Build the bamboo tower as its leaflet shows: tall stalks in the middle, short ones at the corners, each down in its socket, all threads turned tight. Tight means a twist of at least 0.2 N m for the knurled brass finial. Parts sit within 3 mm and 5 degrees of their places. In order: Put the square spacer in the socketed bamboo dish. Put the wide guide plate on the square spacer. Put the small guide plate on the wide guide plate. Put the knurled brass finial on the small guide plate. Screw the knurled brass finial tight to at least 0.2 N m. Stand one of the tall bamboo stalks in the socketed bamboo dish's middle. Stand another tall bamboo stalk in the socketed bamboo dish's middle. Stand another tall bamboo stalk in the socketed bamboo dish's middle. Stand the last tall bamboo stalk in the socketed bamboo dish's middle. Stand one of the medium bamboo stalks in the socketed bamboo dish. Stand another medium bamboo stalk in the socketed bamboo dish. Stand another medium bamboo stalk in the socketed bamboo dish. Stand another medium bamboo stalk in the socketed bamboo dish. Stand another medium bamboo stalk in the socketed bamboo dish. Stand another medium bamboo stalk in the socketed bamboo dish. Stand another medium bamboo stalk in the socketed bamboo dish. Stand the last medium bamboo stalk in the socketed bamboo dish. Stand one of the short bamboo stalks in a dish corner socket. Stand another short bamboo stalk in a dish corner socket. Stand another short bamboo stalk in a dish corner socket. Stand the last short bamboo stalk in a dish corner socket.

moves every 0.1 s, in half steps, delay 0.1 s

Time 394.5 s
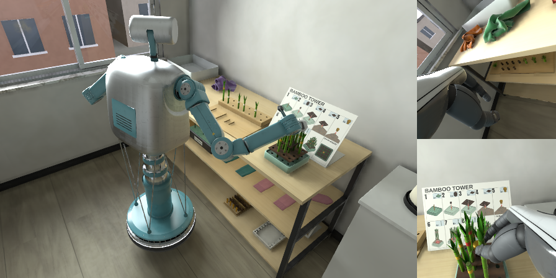C535 R602663508485571569597498522000t515537624i516558625m507545563e521661463 L380705682500600500494500400013t515473624i515433625m506457574e334670601

R501506498
R500504500
hold
hold
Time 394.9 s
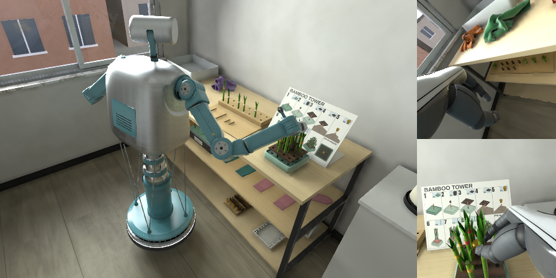C535 R602664508485571569597498522000t515537624i516558625m507545563e521662463 L380705682500600500494500400013t515473624i515433625m506457574e334670601

hold
R500502500
R498506499
R498508499
R498508499
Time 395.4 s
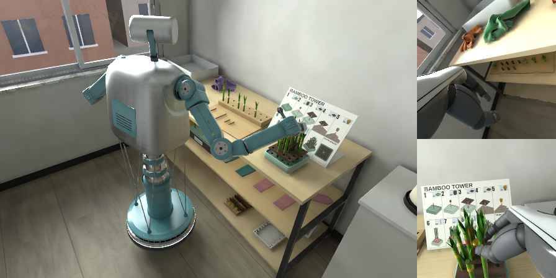C535 R602665508485571569598498522000t515537624i516558625m507545563e521662463 L380705682500600500494500400013t515473624i515433625m506457574e334670601

R500508500
R500508500
R500506500
R500506500
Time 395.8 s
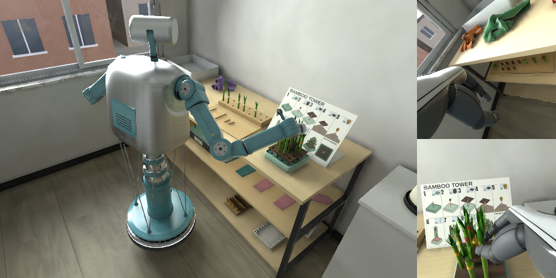C535 R602667508485571569597498522000t515537624i516558625m507545563e520663464 L380705682500600500494500400013t515473624i515433625m506457574e334670601

R500506500
R500506500
R501506498
R501508498
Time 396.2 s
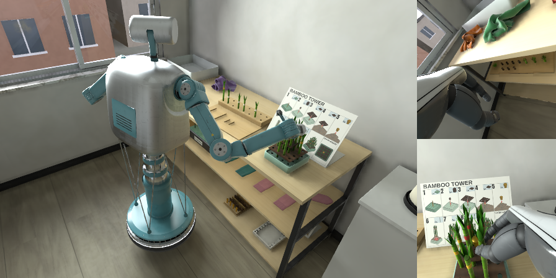C535 R602668508485571569597498522000t515537624i516558625m507545563e520663464 L380705682500600500494500400013t515473624i515433625m506457574e334670601

R500512500
R499512502
R500512500
R500512500
